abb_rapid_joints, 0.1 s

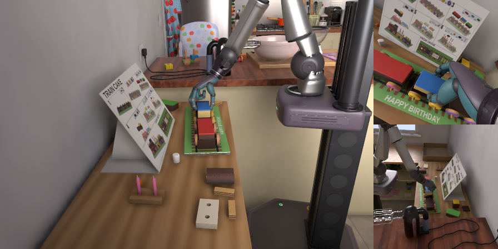R joints -1 21 -12 130 -85 -30 75, 446 48 85, -7 25 -97, 97 26 0, 47, tips 15 15 125, 24 77 125, 6 77 126, -10 41 61, -21 40 55. Torso joints 644. Base. Camera 203 1124 494, 26 -88 -40, -96 -27 -4
MoveAbsJ [-1.2,21.3,-11.6,129.7,-85.5,-29.8,75.1], vmax, fine, tool0;
g_MoveTo 47.0;
Set_thumb [14.9,15.1,124.6];
Set_index [23.6,76.8,125.3];
Set_middle [6.4,77.4,125.6];
Set_ring [-9.5,40.9,61.1];
Set_little [-21.3,40.1,55.3];
Set_torso [643.7];
Set_base [0.0,0.0,0.0];

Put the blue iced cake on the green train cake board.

MoveAbsJ [-2.2,21.4,-11.3,129.8,-84.0,-27.8,74.5], vmax, fine, tool0;
g_MoveTo 32.1;
Set_thumb [15.5,19.7,124.4];
Set_index [23.4,74.0,125.1];
Set_middle [6.4,76.2,124.6];
Set_ring [-9.7,40.9,61.4];
Set_little [-21.0,40.1,55.2];
Set_base [-0.1,0.1,0.0];
